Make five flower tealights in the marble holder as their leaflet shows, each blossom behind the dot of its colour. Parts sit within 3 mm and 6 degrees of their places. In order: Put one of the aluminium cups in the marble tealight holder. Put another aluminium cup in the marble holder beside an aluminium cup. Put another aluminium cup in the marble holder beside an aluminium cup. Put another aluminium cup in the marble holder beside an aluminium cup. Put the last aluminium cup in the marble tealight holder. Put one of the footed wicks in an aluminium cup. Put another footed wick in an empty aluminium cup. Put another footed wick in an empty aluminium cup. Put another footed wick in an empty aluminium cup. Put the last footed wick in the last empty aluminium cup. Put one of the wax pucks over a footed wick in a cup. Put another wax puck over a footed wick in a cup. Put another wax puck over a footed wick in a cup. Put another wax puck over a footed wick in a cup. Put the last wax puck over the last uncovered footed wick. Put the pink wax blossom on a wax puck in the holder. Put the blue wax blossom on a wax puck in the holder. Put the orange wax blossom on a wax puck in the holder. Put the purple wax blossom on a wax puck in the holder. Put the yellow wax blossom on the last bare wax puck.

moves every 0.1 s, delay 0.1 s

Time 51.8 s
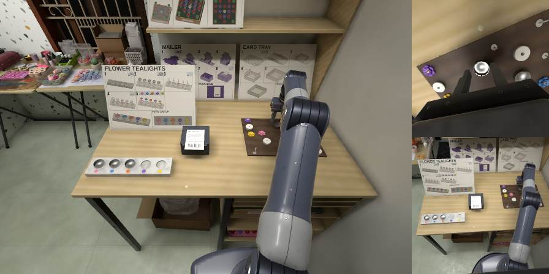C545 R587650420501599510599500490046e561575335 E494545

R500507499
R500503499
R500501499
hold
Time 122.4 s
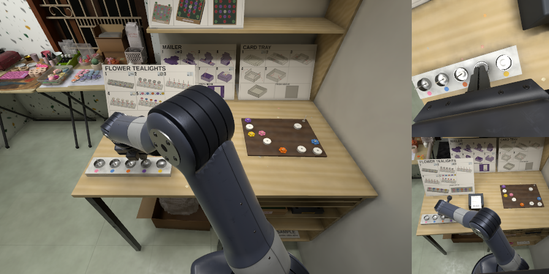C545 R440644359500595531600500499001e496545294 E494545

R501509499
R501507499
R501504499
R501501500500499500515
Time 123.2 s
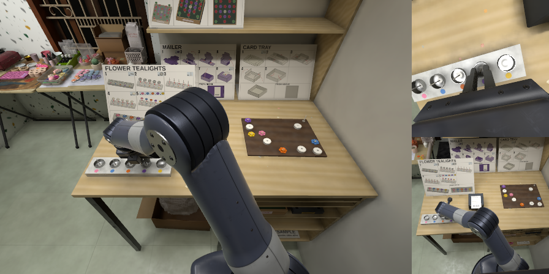C545 R440648359500595531600500500016e494546295 E494545

hold
R501492499
R502483500
R505470501500501500500
R509462503501502500500
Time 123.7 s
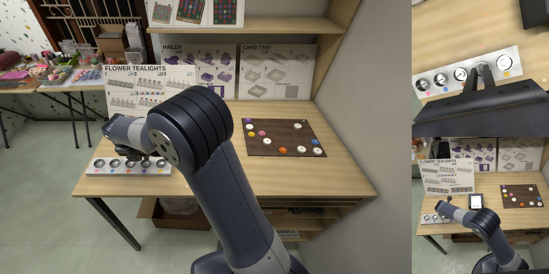C545 R441643359500595531600500500016e496545294 E494545

R518462506501503500500
R529471510501503500500
R539486515502503500500
R547497518502504499500
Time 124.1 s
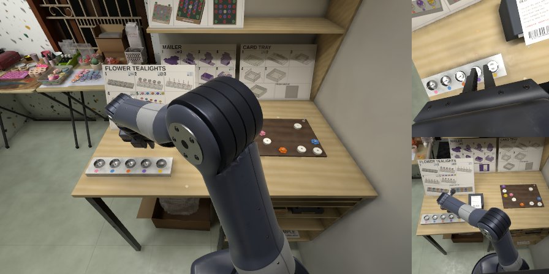C545 R450629363501595532600500496016e504539290 E494545

R550502518501504499500
R551503519501503500500
R551503519502503500500
R551503518502504499500
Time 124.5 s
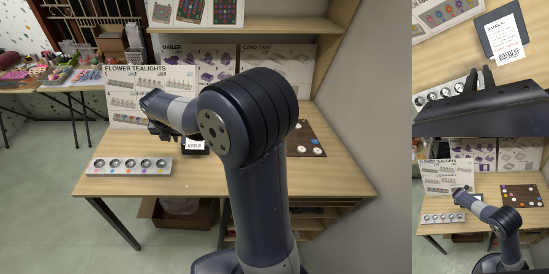C545 R471630371503594534600500491016e513536290 E494545

R550503518502504499500
R551502519502504499500
R551502519502504499500
R551503519502503499500
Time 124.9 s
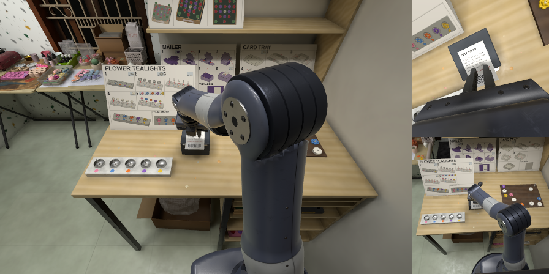C545 R493631380506593536599499485016e520535292 E494545

R551503518501503499500
R550503518501504499500
R550503519502504499500
R550503519502504500500
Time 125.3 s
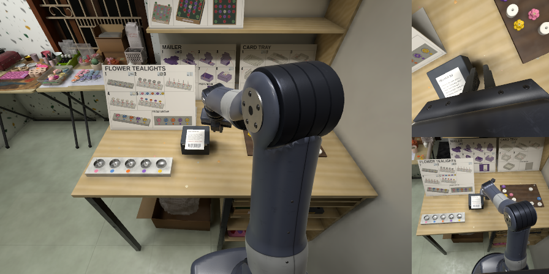C545 R515633388509592538598499480016e526536295 E494545

R550502518502504500500
R551502518502504499500
R550502518502504499500
R549503519502503499500
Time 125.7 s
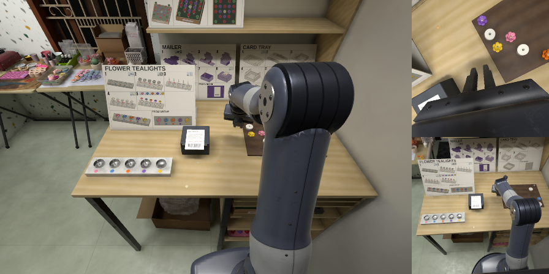C545 R537635397511591539597499474016e533537300 E494545

R550503519502503499500
R550503518502504499500
R550502518502504499500
R550502518502504499500
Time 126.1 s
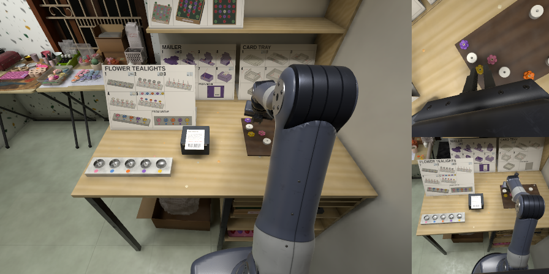C545 R559636405514590541595499469016e541541307 E494545

R550503518502504499500
R550503518502504500500
R550503518502503500500
R550503518502503499500
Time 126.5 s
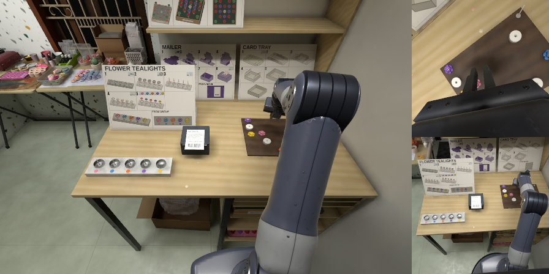C545 R581638414517589542593500464016e550548315 E494545

R549502518502504499500
R550502519502504499500
R549503518502504499500
R549503518502504499500
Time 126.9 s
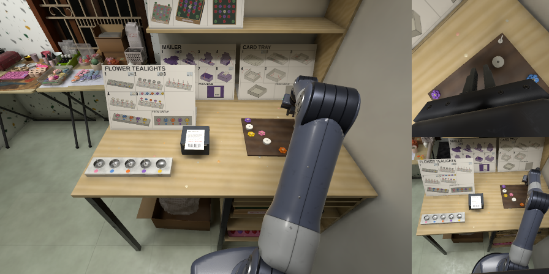C545 R603639423520588543591500459016e560558322 E494545

R547503517502503499500
R543504515502503499500
R530505510
R517505506
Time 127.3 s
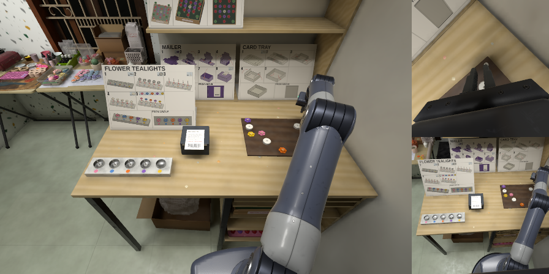C545 R622641430523587544589500454016e571572329 E494545

R507503502
R502500500
hold
hold
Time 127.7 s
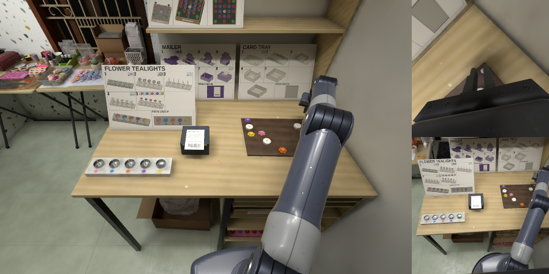C545 R625643431523587544589500454016e573577331 E494545

hold
R499499499
R498499499
R497499498
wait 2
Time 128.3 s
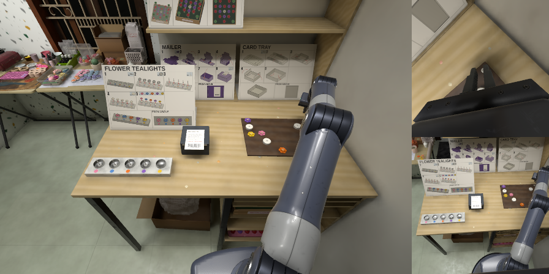C545 R624643431523587544589500454016e573577331 E494545

hold
R500503499
R500508499
R499512498
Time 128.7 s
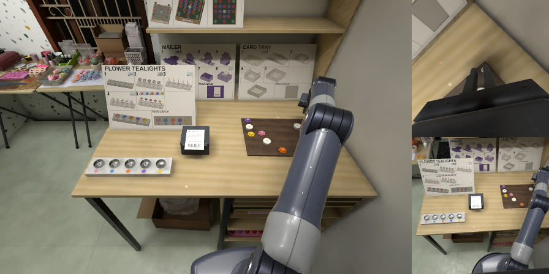C545 R624644431523587544589500454016e573577331 E494545

R499513498
R499511499
R500507499
R500503499
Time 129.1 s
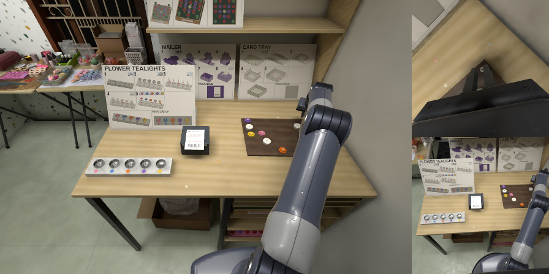C545 R624650431523587544589500454016e573578332 E494545

hold
hold
R500499499500501500484
hold
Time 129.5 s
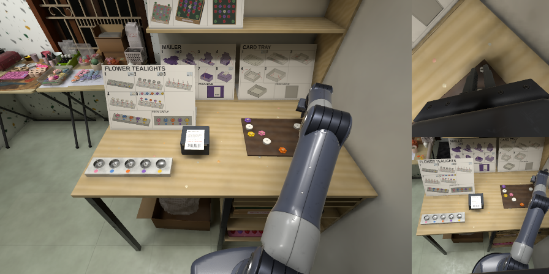C545 R624650431523587544589500454016e573579332 E494545

R499499499
hold
hold
hold
hold
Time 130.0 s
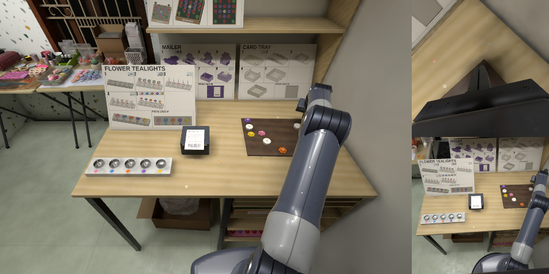C545 R624650431523587544589500453001e573579332 E494545

hold
R501499499
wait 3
R498492498
R495485497500499500500
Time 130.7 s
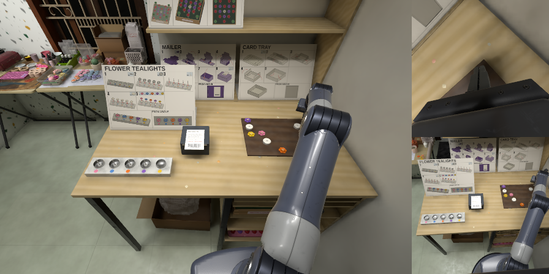C545 R624650431523587544589500453001e574579332 E494545

R481482492
R467484485500498500500
R456485481500497500500
R451489479500496500500
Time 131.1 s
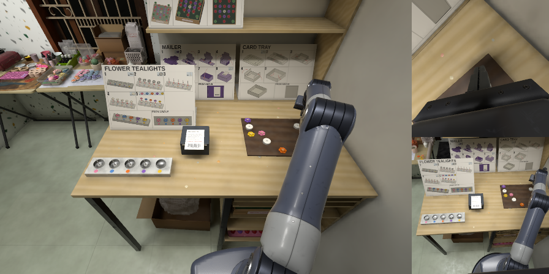C545 R617644428523587545589500455001e569569328 E494545

R449491478500496500500
R450491478500496500500
R449490478500496501500
R450491479500496501500
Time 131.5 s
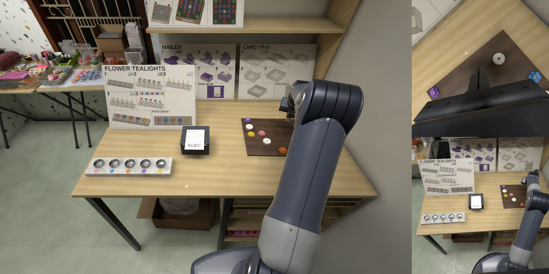C545 R595640418520586546592500460001e557553319 E494545

R450491479499496500500
R450491478499496500500
R449491478500496501500
R449491478500496501500
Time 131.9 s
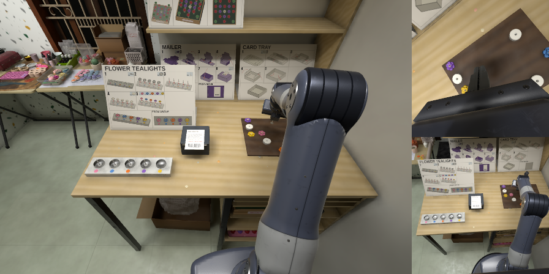C545 R573636409517586547594500466001e547544309 E494545

R450491479500496500500
R451491479500497500500
R450492479499496501500
R449492478499496501500
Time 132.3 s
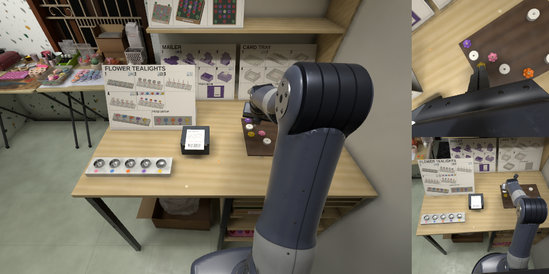C545 R551632400515586548596500471001e538537299 E494545

R451492479500496500500
R450491479500496500500
R450491479500496500500
R450491478500496501500
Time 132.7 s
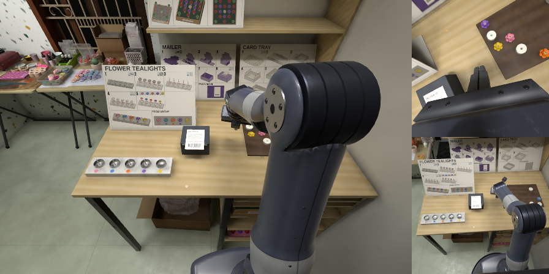C545 R529629390512586549597500477001e532533291 E494545

R450491478500496501500
R451492479499496500500
R450492480499496500500
R450491479500496501500
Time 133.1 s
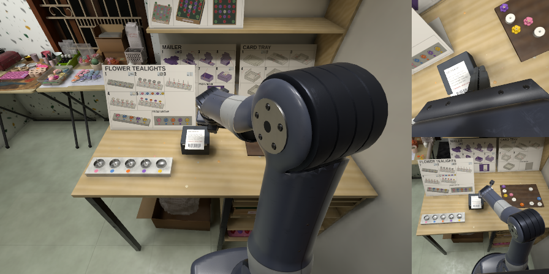C545 R507625381509586549598499483001e527531284 E494545

R450491479500496501500
R450492479500496501500
R451492479500496500500
R451492479499496500500
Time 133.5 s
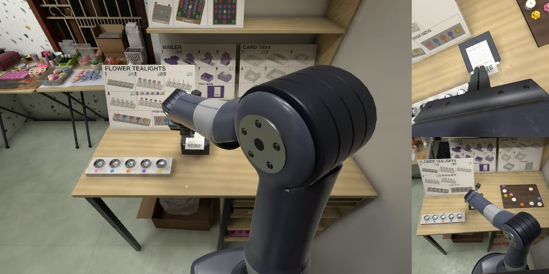C545 R484621371506586550599500488001e522531280 E494545

R454494480499496501500
R458499482500497501500
R466514486500497501500
R475531489500496500500
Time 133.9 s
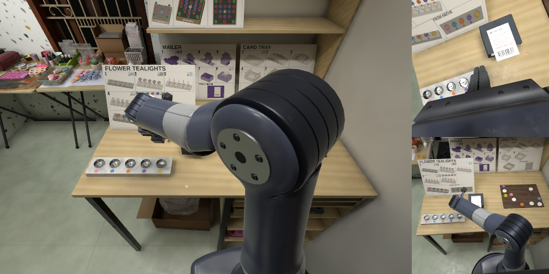C545 R464619362504586550600500493001e516532279 E494545

R485541493500496500500
R491544496500497501500
R497535499500498501500
R500522499
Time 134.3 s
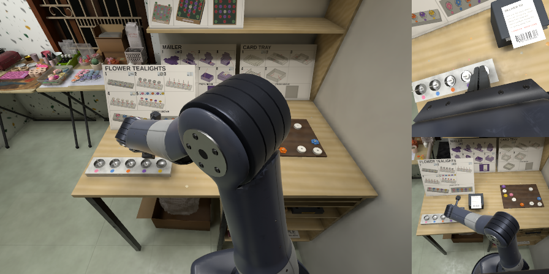C545 R456636359501586550600500498001e507536285 E494545

R501509499
R502502499
hold
hold
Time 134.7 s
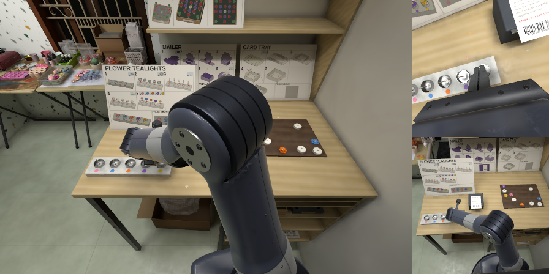C545 R456642359500586550600500499001e505538287 E494545

hold
hold
hold
R502500501
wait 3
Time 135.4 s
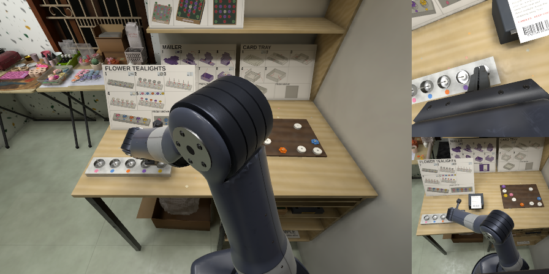C545 R456642359500586550600500499001e505538287 E494545

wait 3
R501502498
R501506496
R500509496
R500510498
R501509499
